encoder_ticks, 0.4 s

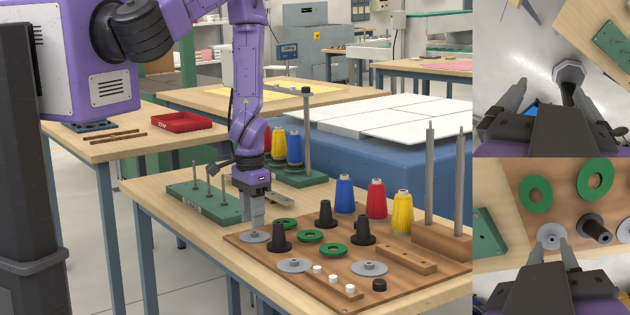R joints 116 6 -10 127 -34 15 41, 298 -312 46, 0 0 -100, -42 -91 0, 35. L joints 171 87 25 131 -34 -123 86, 360 330 364, 0 0 -100, 0 -100 0, 94. Torso joints 839. Base. Camera -784 -1088 534, 77 58 -25, 59 -81 -6
3367,2117,1934,3496,1666,2216,2510,35,3988,3035,2333,3543,1658,643,3030,94,839,0,0,2048

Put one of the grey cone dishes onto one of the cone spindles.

3317,2119,1937,3458,1668,2231,2505,35,3987,3032,2333,3542,1657,646,3028,94,839,0,0,2048
